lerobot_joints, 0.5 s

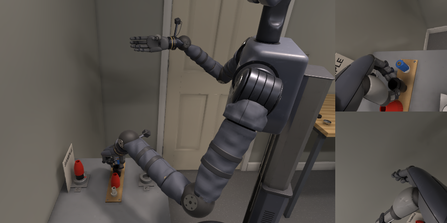R joints 22 49 -6 124 -112 35 -78, 542 -177 517, 27 95 17, 95 -23 -20, 96, tips 15 -12 123, 21 106 124, 4 106 125, -13 107 122, -28 104 102. L joints 15 24 -28 99 27 -63 3, 523 148 60, 0 0 -100, -89 45 0, 25, tips 15 -25 124, 24 -65 125, 6 -65 125, -10 -40 66, -21 -39 60. Torso joints 859. Base. Camera 144 831 741, 22 -85 -47, -96 -28 6
{"right_j1.pos": 22.5, "right_j2.pos": 48.6, "right_j3.pos": -6.4, "right_j4.pos": 123.8, "right_j5.pos": -111.8, "right_j6.pos": 35.3, "right_j7.pos": -77.5, "right_grip.pos": 100, "right_thumb_x.pos": 14.9, "right_thumb_y.pos": -12.1, "right_thumb_z.pos": 123.1, "right_index_x.pos": 21.1, "right_index_y.pos": 105.7, "right_index_z.pos": 124.2, "right_middle_x.pos": 3.9, "right_middle_y.pos": 106.3, "right_middle_z.pos": 125.3, "right_ring_x.pos": -12.6, "right_ring_y.pos": 106.7, "right_ring_z.pos": 121.6, "right_little_x.pos": -28.1, "right_little_y.pos": 104.4, "right_little_z.pos": 102.2, "left_j1.pos": 14.5, "left_j2.pos": 24.4, "left_j3.pos": -28.0, "left_j4.pos": 99.1, "left_j5.pos": 26.6, "left_j6.pos": -63.0, "left_j7.pos": 3.0, "left_grip.pos": 26, "left_thumb_x.pos": 15.3, "left_thumb_y.pos": -25.3, "left_thumb_z.pos": 124.2, "left_index_x.pos": 23.6, "left_index_y.pos": -64.7, "left_index_z.pos": 125.1, "left_middle_x.pos": 6.0, "left_middle_y.pos": -65.1, "left_middle_z.pos": 124.9, "left_ring_x.pos": -9.8, "left_ring_y.pos": -40.3, "left_ring_z.pos": 66.3, "left_little_x.pos": -21.3, "left_little_y.pos": -39.3, "left_little_z.pos": 59.5, "t1.pos": 858.5, "forward.pos": 0.0, "left.pos": 0.0, "turn_left.pos": 0.0}

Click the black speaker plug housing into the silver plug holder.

{"right_j1.pos": 22.5, "right_j2.pos": 48.6, "right_j3.pos": -6.4, "right_j4.pos": 123.9, "right_j5.pos": -111.9, "right_j6.pos": 35.4, "right_j7.pos": -77.4, "right_grip.pos": 100, "right_thumb_x.pos": 14.9, "right_thumb_y.pos": -12.0, "right_thumb_z.pos": 123.1, "right_index_x.pos": 21.1, "right_index_y.pos": 105.6, "right_index_z.pos": 124.3, "right_middle_x.pos": 3.9, "right_middle_y.pos": 106.3, "right_middle_z.pos": 125.3, "right_ring_x.pos": -12.6, "right_ring_y.pos": 106.7, "right_ring_z.pos": 121.6, "right_little_x.pos": -28.2, "right_little_y.pos": 104.3, "right_little_z.pos": 102.2, "left_j1.pos": 16.5, "left_j2.pos": 29.4, "left_j3.pos": -29.6, "left_j4.pos": 102.6, "left_j5.pos": 38.5, "left_j6.pos": -64.6, "left_j7.pos": -7.4, "left_grip.pos": 7, "left_thumb_x.pos": 17.9, "left_thumb_y.pos": -53.4, "left_thumb_z.pos": 114.7, "left_index_x.pos": 21.9, "left_index_y.pos": -50.6, "left_index_z.pos": 120.9, "left_middle_x.pos": 5.4, "left_middle_y.pos": -51.9, "left_middle_z.pos": 119.0, "left_ring_x.pos": -9.8, "left_ring_y.pos": -40.3, "left_ring_z.pos": 60.9, "left_little_x.pos": -20.0, "left_little_y.pos": -39.3, "left_little_z.pos": 55.0, "t1.pos": 858.5, "forward.pos": -0.1, "left.pos": 0.0, "turn_left.pos": 0.0}
